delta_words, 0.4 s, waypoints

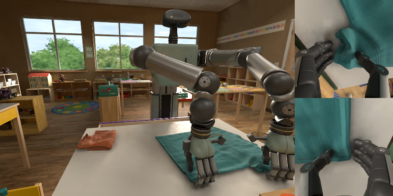R 168 368 421, -1 100 0, 31 0 -95, 45, tips 0 -32 145, 23 31 146, 0 30 147, -23 31 146. L 449 368 447, 1 100 1, 25 -1 97, 51, tips 0 35 145, 23 -34 147, 0 -34 147, -23 -34 147. Base. Camera 1167, 0 23 97, 100 0 0

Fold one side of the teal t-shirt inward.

R down 5 open 1t500500500i500500500m500500500r500500500 L down 3 open 1t500500500i500500500m500500500r500500500
